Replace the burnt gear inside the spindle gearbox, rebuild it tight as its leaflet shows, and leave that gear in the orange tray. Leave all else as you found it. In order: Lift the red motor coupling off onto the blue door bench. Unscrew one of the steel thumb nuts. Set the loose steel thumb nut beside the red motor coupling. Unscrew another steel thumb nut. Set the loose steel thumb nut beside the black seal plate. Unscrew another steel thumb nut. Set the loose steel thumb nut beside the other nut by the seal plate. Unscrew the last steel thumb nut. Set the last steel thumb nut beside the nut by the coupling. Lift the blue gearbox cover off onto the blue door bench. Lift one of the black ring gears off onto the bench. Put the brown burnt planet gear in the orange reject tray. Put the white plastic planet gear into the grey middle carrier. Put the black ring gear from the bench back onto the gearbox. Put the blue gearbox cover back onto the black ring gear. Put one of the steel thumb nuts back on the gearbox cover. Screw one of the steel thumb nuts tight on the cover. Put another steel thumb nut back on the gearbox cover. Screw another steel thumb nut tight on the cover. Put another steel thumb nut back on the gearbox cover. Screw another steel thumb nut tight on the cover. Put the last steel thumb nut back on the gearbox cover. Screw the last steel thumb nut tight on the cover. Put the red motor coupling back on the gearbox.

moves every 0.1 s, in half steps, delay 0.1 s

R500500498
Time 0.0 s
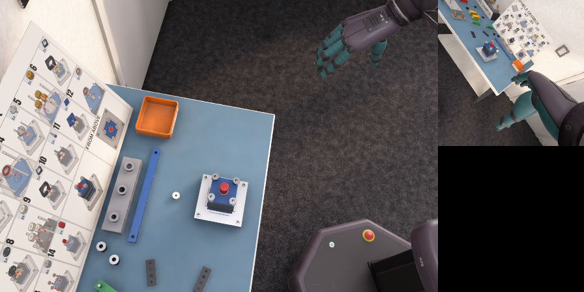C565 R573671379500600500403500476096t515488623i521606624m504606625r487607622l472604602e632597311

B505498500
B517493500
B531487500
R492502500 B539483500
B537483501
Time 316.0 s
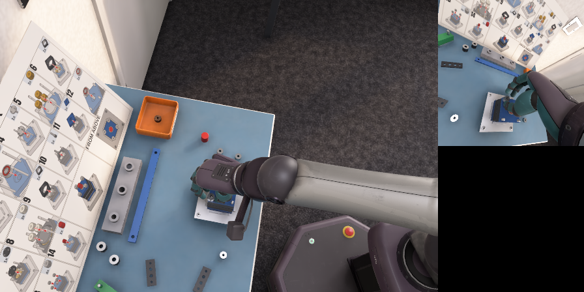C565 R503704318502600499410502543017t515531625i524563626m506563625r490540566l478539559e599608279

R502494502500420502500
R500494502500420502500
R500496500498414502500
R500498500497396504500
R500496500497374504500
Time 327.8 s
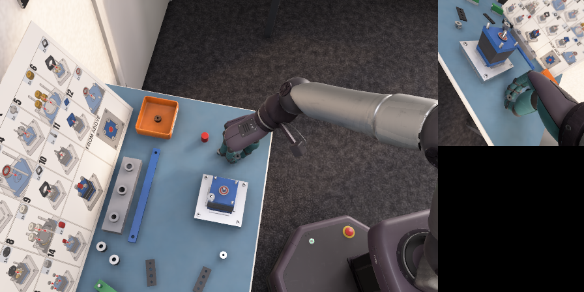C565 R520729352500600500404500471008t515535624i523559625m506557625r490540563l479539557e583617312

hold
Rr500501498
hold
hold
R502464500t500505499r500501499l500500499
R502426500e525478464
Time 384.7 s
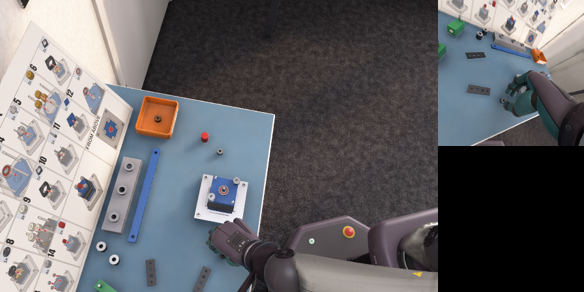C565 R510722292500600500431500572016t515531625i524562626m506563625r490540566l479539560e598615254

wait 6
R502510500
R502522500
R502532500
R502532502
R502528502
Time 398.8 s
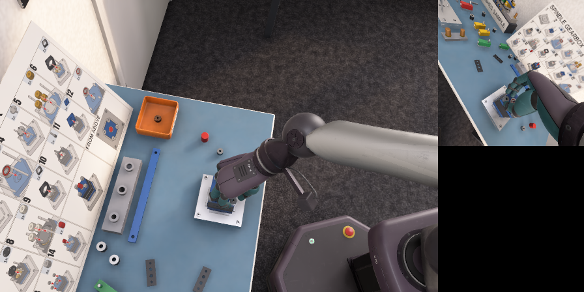C565 R514702316501600501407501462017t515531624i523563626m506562625r490540566l479539559e605606290

R502500502498348502500
R504500503498344500500
R504500503498342498500
R504500503498342498500
R504502503499342496500
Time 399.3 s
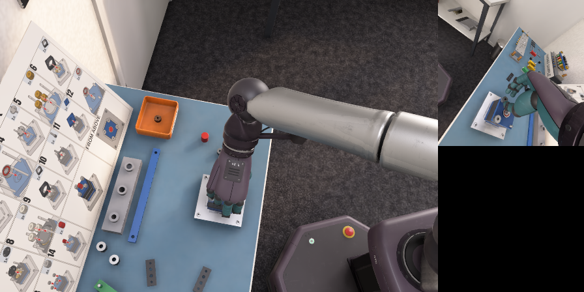C565 R514702316499600501490501401017t515531624i523563626m506562625r490540566l479539559e584614300

R504500503501344496500e419552506
R504506503501366496500
R504518501500412498500
R504524501502456498500
R502520500502484498500
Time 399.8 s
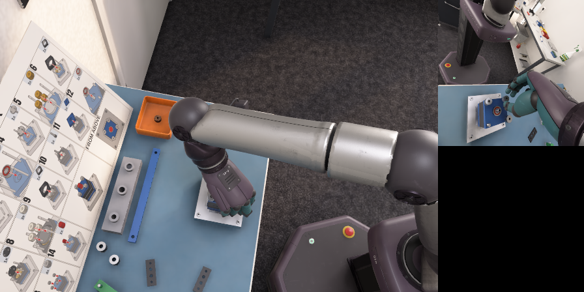C565 R514704316499600499572500430017t515531624i523563626m506562625r490540566l479539559e569623303

R502510500
hold
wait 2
Rt500505500i500494500m500495500
hold
Rt500505500i500493500m500495500
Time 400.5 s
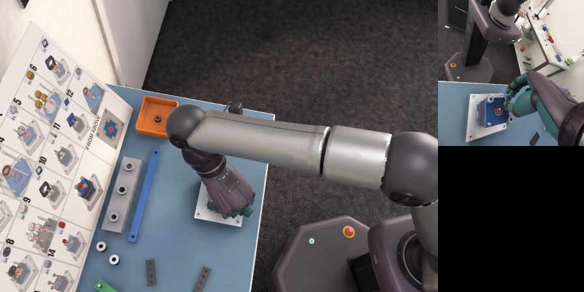C565 R514706316500600500575500433015t515532624i524562626m506562626r490540566l479539559e568624303

Rt500500499m500497500
Rt500505498i500496498m500498498
Rt501510497i499495498m500496498r500500497l501500498
R502500500500522500500t501511497i499496498m500496498
R502500500500568500500l501500497
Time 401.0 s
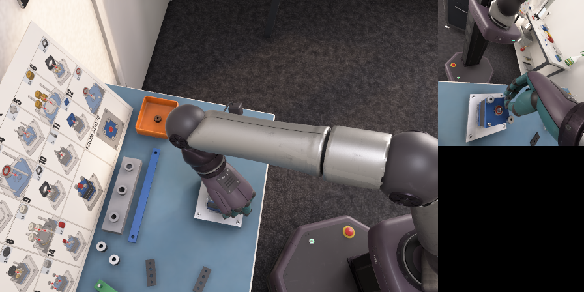C565 R514706316500600500574500433008t515534624i524557626m506558625r490540564l479539558e568624303

R504500499500614500500r500500497l501500497
R504500501500642502500
R504498499500652502500r500500497l500500498e575450480
R502498498500656502500r500501497l500500498
R502498498498656502500
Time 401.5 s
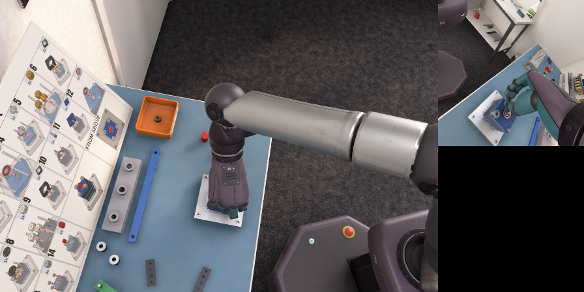C565 R514706317500600501502501400008t515535624i524557625m507558625r490540560l479539555e577619303

R502498498498658502500r500501497l500501498
R504500499500656502500
R504500499500654502500
R504500499500642502500r500501499l500501499
R504498499500616502500
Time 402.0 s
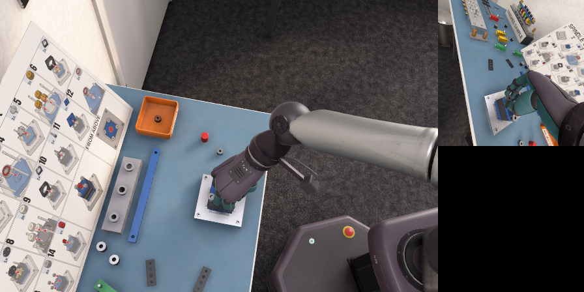C565 R514706316501600500412501453008t515535624i524557625m507558625r490541557l478540552e597608293

R504500499502590502500
R502500498502574500500t502508498m499495498r500501499l500501499
R502500498502566500500
R502500498502564500500e514498468
R500500498502562502500
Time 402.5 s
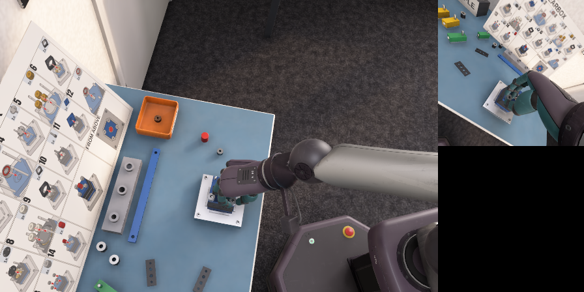C565 R515706316501600500401501514007t516536624i524558626m506558626r490542556l478542551e609606287

R500500498502562502500i498494498r499501500
R500500500500562500500
R500500500500562500500
R500500500502576498500e465522401
R500500500502600498500
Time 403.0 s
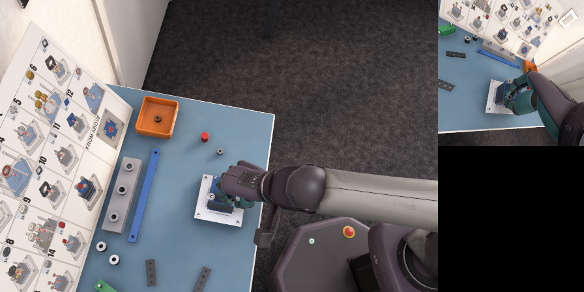C565 R515706316500600499417501555007t516536624i523558626m506558625r489543556l478542551e609606278

R500498500504624499500
R500496500504642501500
R502496500504650501500t499507498e381606360
R502498500502654500500
R502500500500654498500
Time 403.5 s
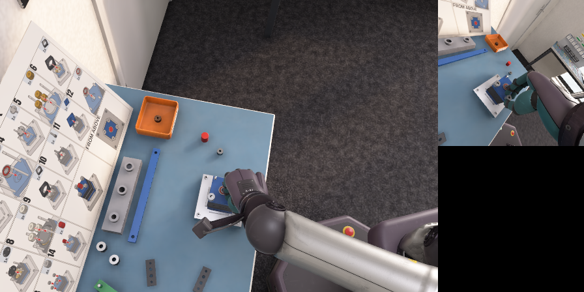C565 R514706316499600500493500600007t516535624i523558626m506557625r489543556l478542551e593619249

R502500500500656498500
R500500500498656498500
R500500500498656498500
R502500500498638498500
R502498500498594498500
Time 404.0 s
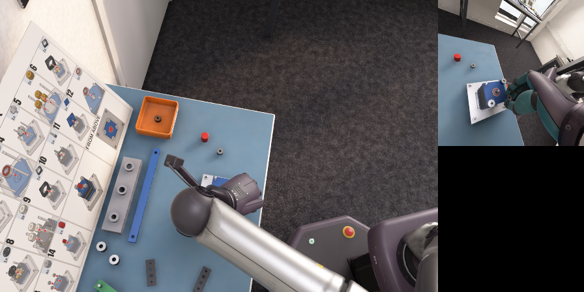C565 R514706316499600501586500551007t515535624i523557626m506557625r489543556l478542551e565640245

R502498500498550500500t500505499i500497499m500498499
R502498500498520500500t500501500i500499500m500499500
R502492500498508500500t500498500i500502500m500502500
R502480500498504500500t500496500i499504500m500504500
R502472500498484500500
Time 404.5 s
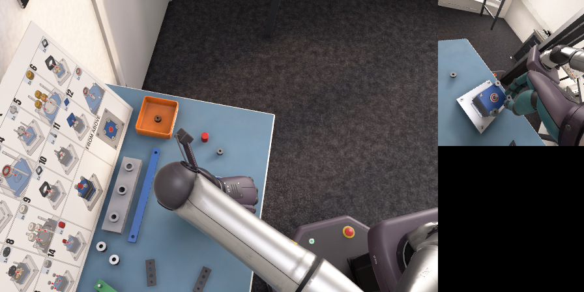C565 R514706316500600500598500521010t515533625i524559626m506559626r489543556l478542551e556645252

R502476500500436502500m500503500
R502488500500390502500i500502500r500499502l501499502
R502494500500360500500r501497504l500499503
R502496500502348498500r500498506l501498506
R502498502502342498500m501500500r500499504l500499503
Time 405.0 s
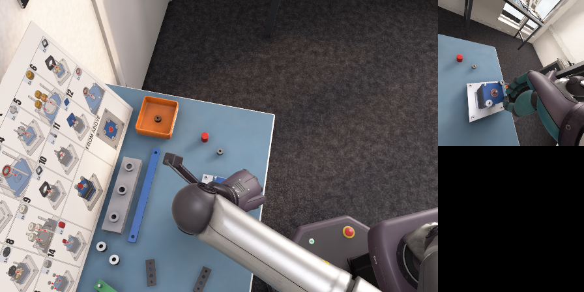C565 R514702316499600499570501571017t515531625i523563626m506562625r490541559l478541553e567637246

R502500500502340500500r500500502
R502502500502340500500r500500502l500500502
R502502500502344500500
R502504498502348500500r500500502
R500504498502356502500r500500502l501500502
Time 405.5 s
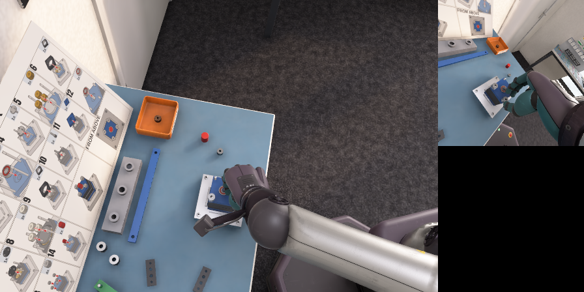C565 R514702317501600499468501595017t515531625i523563626m507562625r490540563l478540558e595616252

R500502498502380502500r500500502
R500498500501406504500r500500502
R502496500501424504500l500499501
R502496500500434502500
R502496502500436502500
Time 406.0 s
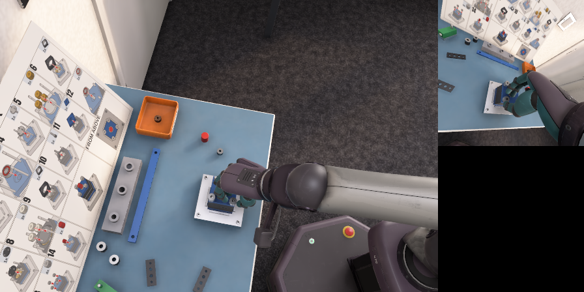C565 R514703316501600500411501546017t515531625i523563626m507562625r490540566l478539560e610606279

R502496502500436502500
R500496502500434502500
R500496502500432502500
R500496500500432502500
R500498500500418502500
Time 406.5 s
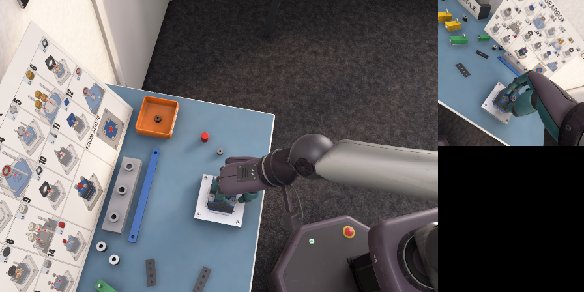C565 R514703316501600500400501502017t515531625i523563626m507562625r490540566l478539560e610605286

R500498500500396502500
R500498502500374502500
R500498502498358502500
R502500502498348502500
R504500503498344500500
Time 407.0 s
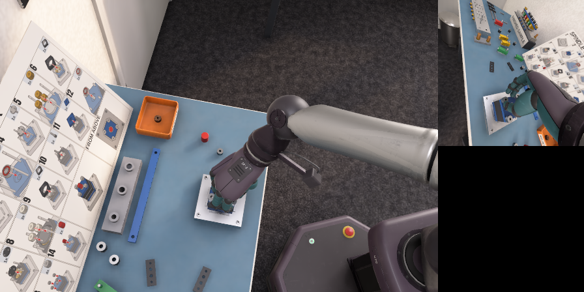C565 R514702316500600501429501430017t515531625i523563626m507562625r490540566l478539560e596608291

R504500503498342500500
R504500503498342498500
R504502503498342498500
R504502503501342496500
R504506503501362496500
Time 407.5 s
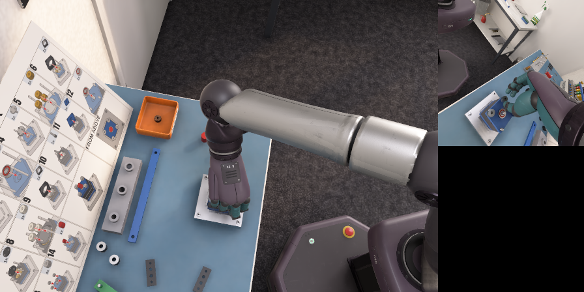C565 R514702316498600500531500405017t515531625i523563626m507562625r490540566l478539560e575619301

R504516501501408496500e465528509
R502524500
R502520500502482498500
R502510500
hold
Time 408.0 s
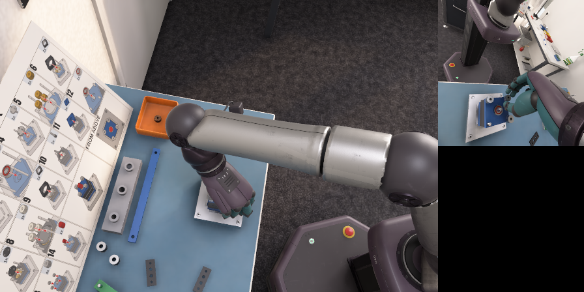C565 R514706316500600500574500433017t515531625i523563626m507562625r490540566l478539560e568625303

hold
Rt500504500i501495500m500496500
Rt500506500i501494500m500495500
Ri500494500m500495500
Rt499501500i500495500m500494500
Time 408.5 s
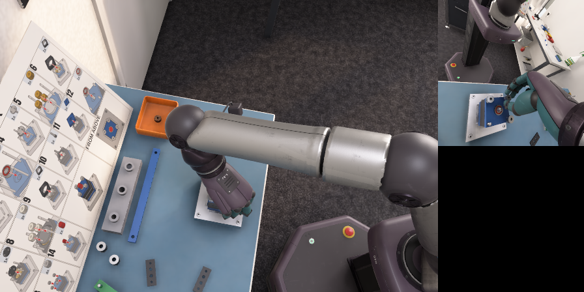C565 R514706316500600500575500434011t515534625i524559626m507559626r490540566l478539560e568625303

Rt500505499i499497499m500498499l501500499
Rt501509497i499495498m499496498r500500497l501500497
R502500500500504500500t501511496m499497497
R502500500500540500500t501512497i499494498m499494498r500500497
R502500500500588502500t501511497r500500497l501501497
R504500501500628502500i499493498m500495498
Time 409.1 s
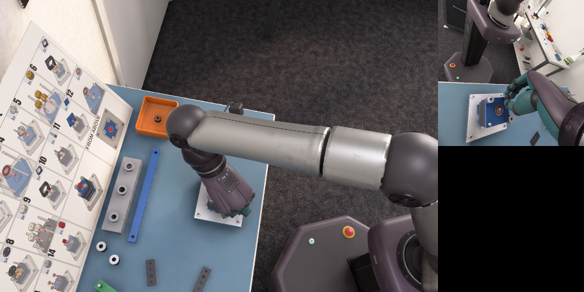C565 R514706316500600500571500430008t515535624i524558626m506558625r490540563l479539557e568624303

R504500501500648502500r500500497
R504500501498654500500r500500497l500500498
R502500500498656500500e589446463
R502500498498656502500i498495498r500501497l500500498
R502500498500658502500
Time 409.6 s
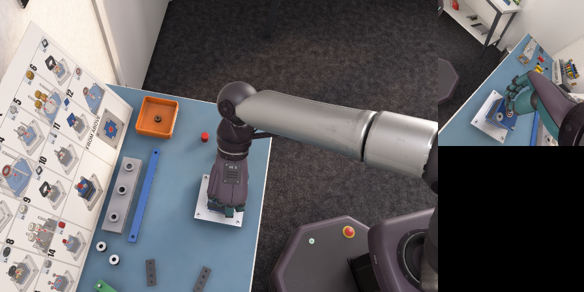C565 R514706317500600501482501402006t514535625i525556626m506557625r490540559l479540554e582615302

R504500499500654502500
R504500499500652502500t504511497r500501499l500501499
R504498499500630502500
R504498501502604502500
R502500500502580502500r499501499l500501499
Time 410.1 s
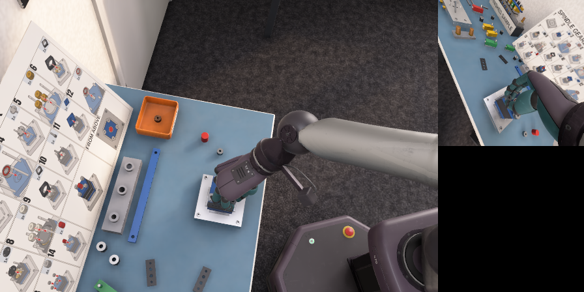C565 R515706316501600500405501470006t514535625i524556625m506557625r490541557l478541552e603607290

R502500498502568500500
R502500498502564500500
R500500498500562500500
R500500500500560502500
R500500500500560500500
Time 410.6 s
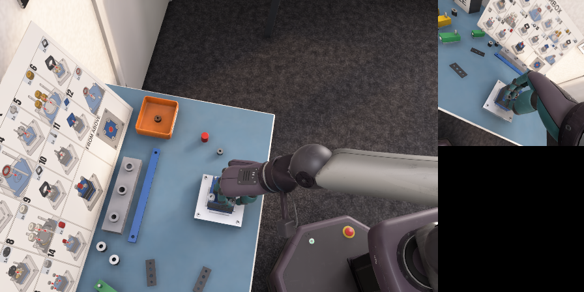C565 R515706316500600500402500522006t515536624i525558626m506558625r490542556l478542551e610605286

R500500500500560500500t504509497i498493498r500501500
R500500500502560500500e481508441
R500500500502574500500
R500500500502596500500
R500498500502618500500
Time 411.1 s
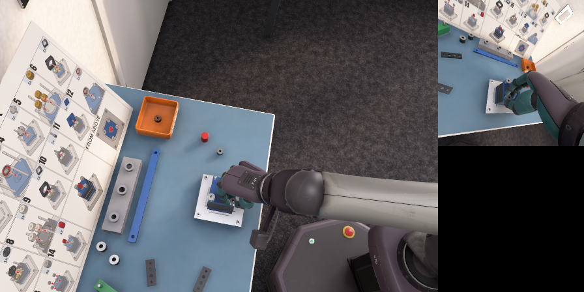C565 R515706316500600499420500561006t515536624i524557626m506557625r490543556l478542551e608606276

R500498502502636500500
R500498502502648500500
R500498500500654500500
R500498500500656498500
R500500500498656498500
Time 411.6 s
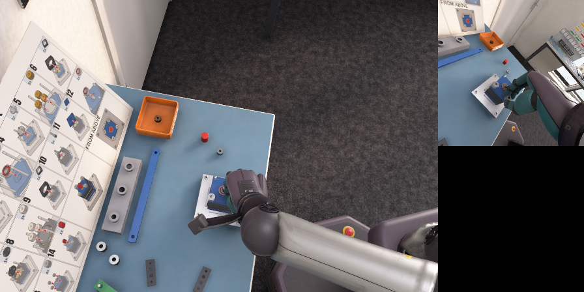C565 R514706316499600500501500600007t516535625i524556626m506556625r490543556l478542551e589620250

R500500500498656498500
R500502500498656500500
R500500502496642499500
R500500502496600499500
R500500502496554499500t501507498i499496499m500498499
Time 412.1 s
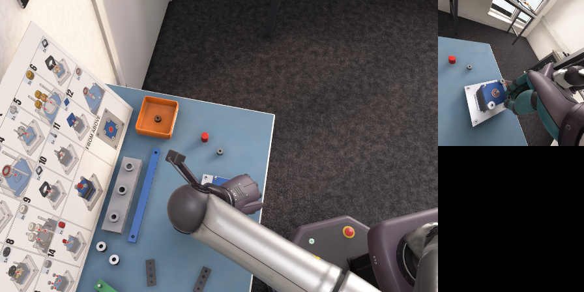C565 R514706316499600502589500545007t516535625i524557626m506557625r490543556l478542551e562639250

R502498500496524499500t500502500i500499500m500499500
R502494500t500498500i500502500m500501500
R502482500498506500500t501496500i500504500m500503500
R502474500498488500500t501495500i500505500m500505500
R502478502500442500500m500504500
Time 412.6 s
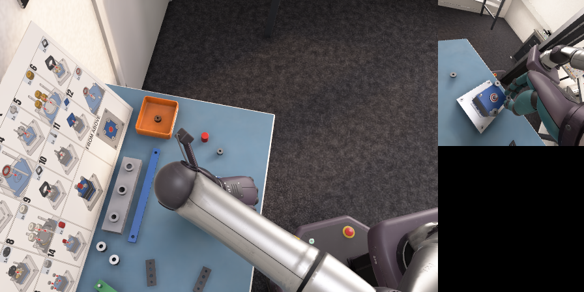C565 R514705316500600501598500521011t516533625i524559626m506558625r490543556l478542551e557642255

R500488500500394500500t500499500i500503500r500499502l500499503
R502494498500362500500t499501500r500498506
R502496498500348500500r500499505l501498506
R502498500500342498500
R502500500502342498500r500500502l500500503
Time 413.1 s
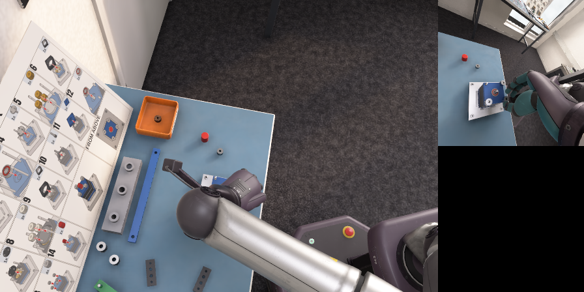C565 R514702316499600500564501577017t515530625i524563626m506562626r490541561l478540554e573631248

R500502500502342498500r500500502l500500502
R500502498502344500500r500500502l500500502
R500502498502350500500r500500502l501499502
R503504496500360502500i499499500r500500502
R502502498500382502500
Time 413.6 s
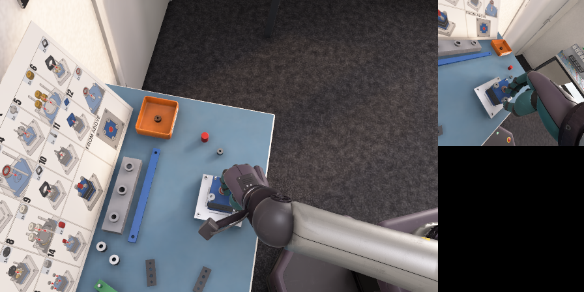C565 R514702316501600499460501592017t515531625i524563626m506562626r490541564l478539559e600612260

R502498500499404504500r500499501
R502496500501422504500r500499501
R502496500502432502500
R502496502502436502500
R502496502500434502500
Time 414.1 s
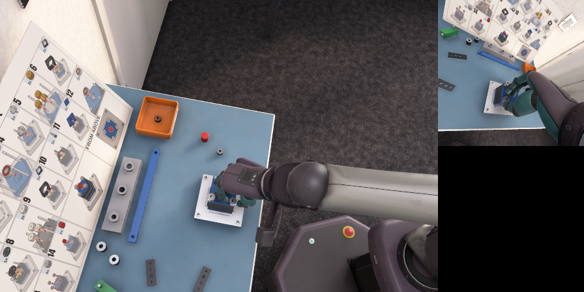C565 R514703316501600500411501545017t515531625i523562626m506562626r490540566l479539559e611605281

R500496502500434502500
R500498502500432502500e486502530
R500498500500430502500
R500498502500422502500
R500496500500400502500
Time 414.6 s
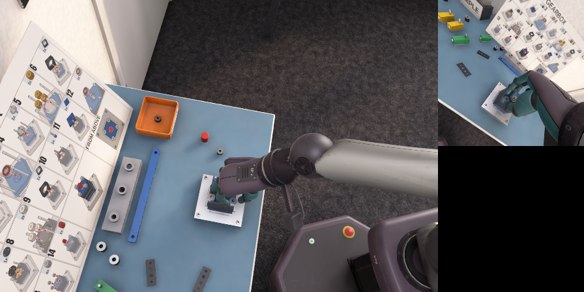C565 R514703316501600500400501500017t515531625i523562626m506562626r490540566l479539559e610606287

R500498500500378502500
R500498502498360502500
R500500502498350502500
R502500502498344500500
R504502503498342500500
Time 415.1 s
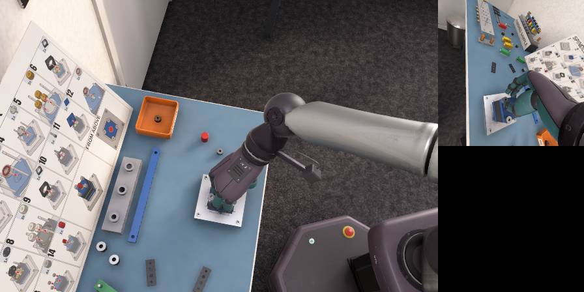C565 R514702316500600501433501426017t515531625i523562626m506562626r490540566l479539559e594610296

R505500503498342498500
R505502503500342498500
R504500503500342498500e416554512
R504504503501354496500
R502514500501398496500
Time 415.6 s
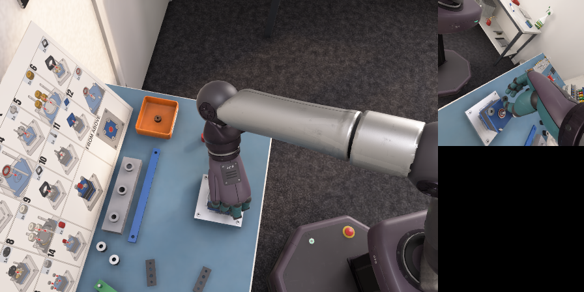C565 R514703316498600500538501407017t515531625i523562626m506562626r490540566l479539559e575620304

R502524500503444496500
R504520501
hold
R502504500
hold
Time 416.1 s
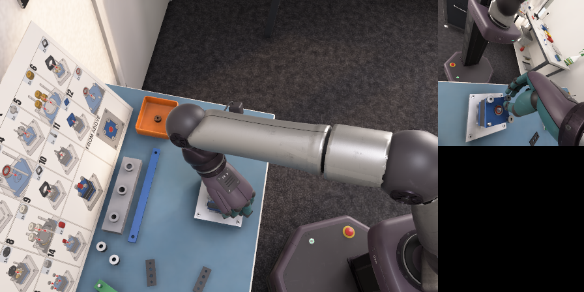C565 R514706316500600500574500433017t515531625i523562626m506562626r490540566l479539559e568625304

hold
Rt500503500i500498500m500498500
Rt500507500i500493500m500495500
Rm500495500
Rt500506499i500492499m500494499
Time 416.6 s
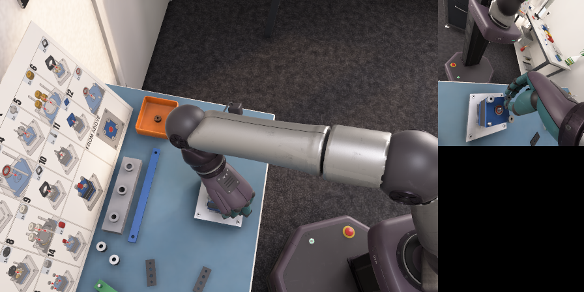C565 R514706317500600500575500433010t515534625i524559626m506559626r490540566l479539559e568625304

Rt500504499i500496499m500499500
Rt501508497i499495498m500497498r500500499l500500499
Rt501512496i498494497m500496497r500500497l501500497
R502500500500532500500
R502500500500578500500t501510497m500496498r500500497
R502500498500622502500r500500497l501500497
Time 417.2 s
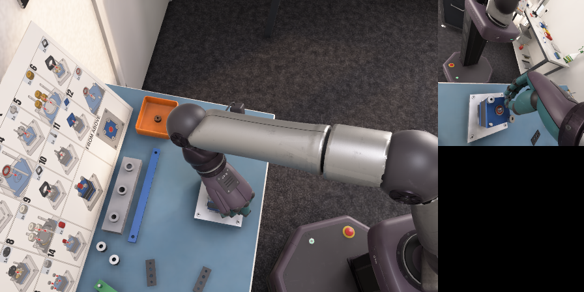C565 R514706317500600501569500427007t515536625i524557626m506558625r490540563l479539557e568625304

R502500498500644502500e565456492
R502498498498652502500r500500497
R502498498498654502500r500501497l500500498
R502498500498656502500
R502498500500656502500
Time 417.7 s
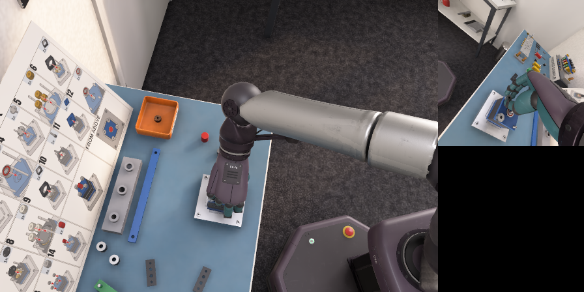C565 R514707316500600501475501403007t515535625i524557626m506558625r490540559l479539553e581616302

R502498500500654502500m500497499r500501498l500501499
R502500500500652500500
R502498500500636502500
R502498500500608502500t502511497r499501499l500501499
R502500500502584502500
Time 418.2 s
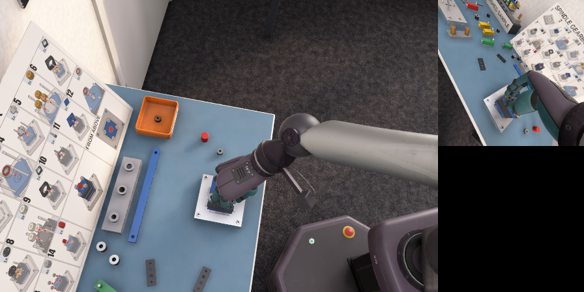C565 R515706316501600499403501474007t515535625i524557626m506558625r490542557l479540552e602607291

R502500500502570500500
R502500500502564500500
R500500500502562500500r500501499l500501499
R500500500502562502500
R500500500500560502500
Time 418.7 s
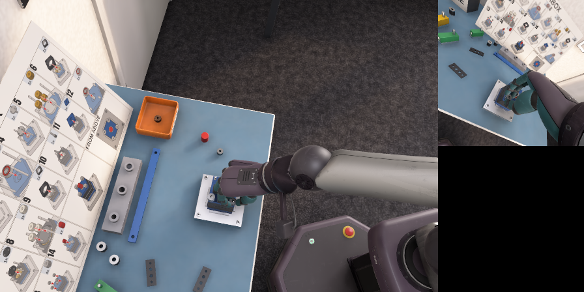C565 R515707316501600500403501523007t515536625i524558626m506558625r490543556l478541551e610606286

R500500500500560502500e489502453
R500500500500560500500
R500500500500570498500
R500500502500590500500
R500498502502610500500
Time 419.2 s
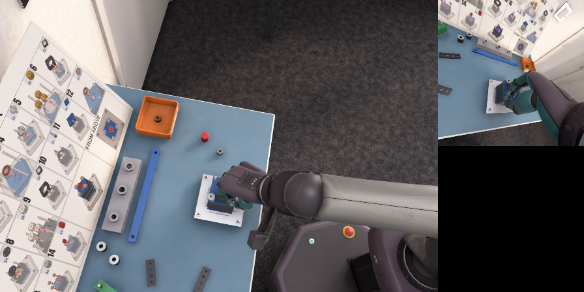C565 R515707316500600499422501563007t515536625i524558626m506558625r490543556l478542551e608606277

R500498502502630500500
R500498502502644498500
R500498502502652498500
R500500502500654498500
R500500500500656500500
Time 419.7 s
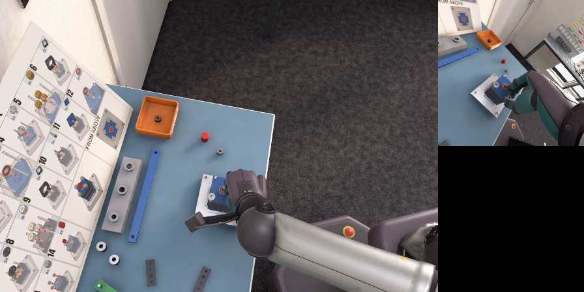C565 R514706316499600500506500600007t515536625i524557626m506558625r490543556l478542550e591619251

R500500500498656500500
R500500500498658500500
R500502500496652497500
R500500500496614497500
R500500500496568497500t502508498i499495499
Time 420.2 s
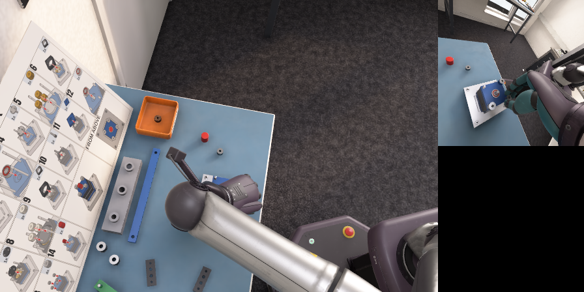C565 R514706316499600502591500541007t515536625i524557626m506558625r490543556l478542550e564638249

R502498500496530499500t501503499i500498499m500499499
R502498500496514499500t500499500i500501500m500501500
R502486500t500497500i500503500m500503500
R502474500498498500500t500495500i500505500m500505500
R502474500498456502500
